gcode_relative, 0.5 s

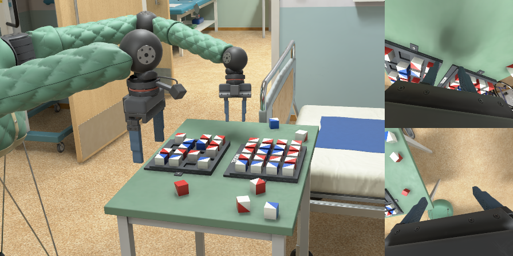R 847 -372 270, 0 0 -100, 0 -100 0, 110. L 861 352 81, 6 -35 -93, 98 19 0, 46. Camera 1277 -1334 695, -30 89 -35, 95 30 -5

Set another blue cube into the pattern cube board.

T1 G91 G1 X0.0 Y-0.1 Z0.0
T2 G91 G1 X71.0 Y91.4 Z-3.8 A12.3 B2.2 C5.9 S45.9
